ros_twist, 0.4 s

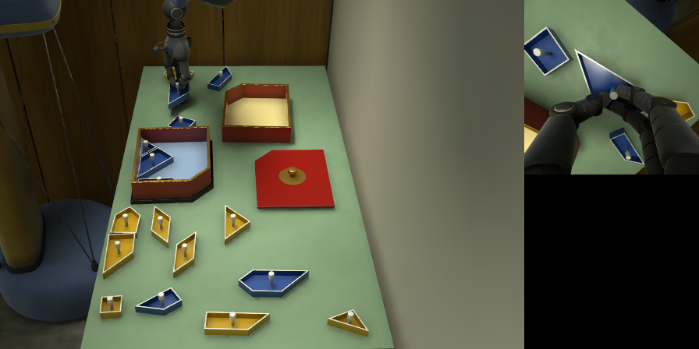R 512 -55 886, 0 0 -100, -33 94 0, 3, tips 0 -13 177, 15 17 178, -15 9 177. Base. Camera 350 -1903 1955, 19 76 -62, 97 -23 2

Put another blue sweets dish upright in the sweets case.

twist: {linear: {x: -0.001, y: 0.001, z: 0.106}, angular: {x: 0.00, y: 0.00, z: 0.00}}
gripper: {position: 0.000}
thumb: {thumb_x: 0.000, thumb_y: 0.000, thumb_z: 0.000}
index: {index_x: 0.000, index_y: -0.002, index_z: 0.000}
middle: {middle_x: 0.000, middle_y: -0.003, middle_z: 0.000}
cmd_vel: {linear: {x: 0.000, y: 0.000}, angular: {z: 0.000}}
